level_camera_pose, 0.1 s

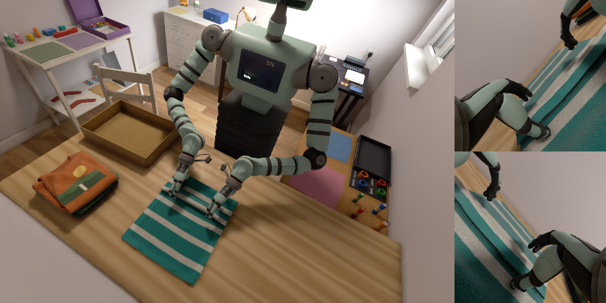R -100 761 439, -13 93 -34, -33 -37 -87, 63, tips 13 1 104, 18 77 105, 3 77 105. L 43 761 363, -21 93 -31, 53 37 76, 64, tips 13 -1 105, 18 -77 105, 3 -77 105. Base. Camera 794, 9 75 66, 99 -12 0
R475690360487593466467463413063t500500500i500500500m500500500 L511690341479593469553537576064t500500500i500500500m500500500 B500500500

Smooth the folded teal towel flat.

R474690358487593465467463413064 L510690339478593469553537576064m500501500
